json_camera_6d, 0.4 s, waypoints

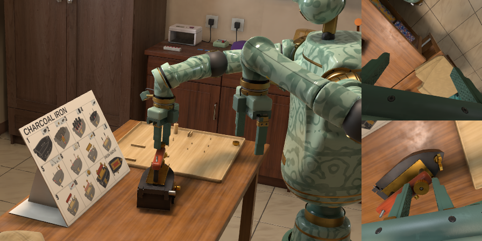R -59 70 1863, -7 94 32, 51 -25 82, 37. L 164 47 1449, -6 94 34, 29 34 -89, 110. Base. Camera 1635, 6 -94 -33
{"right": {"position": [-0.059, 0.070, 1.863], "rotation": [-0.856, -0.220, 0.468, 0.513, -0.247, 0.822], "gripper": 0.037}, "left": {"position": [0.164, 0.047, 1.449], "rotation": [0.956, -0.047, 0.288, 0.286, 0.344, -0.894], "gripper": 0.110}, "base": [0.000, 0.000, 0.000]}

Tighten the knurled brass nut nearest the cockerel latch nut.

{"right": {"position": [-0.059, 0.070, 1.863], "rotation": [-0.934, 0.053, -0.353, -0.350, -0.329, 0.877], "gripper": 0.037}, "left": {"position": [0.165, 0.047, 1.449], "rotation": [0.956, -0.047, 0.288, 0.286, 0.344, -0.894], "gripper": 0.110}, "base": [0.000, 0.000, 0.000]}
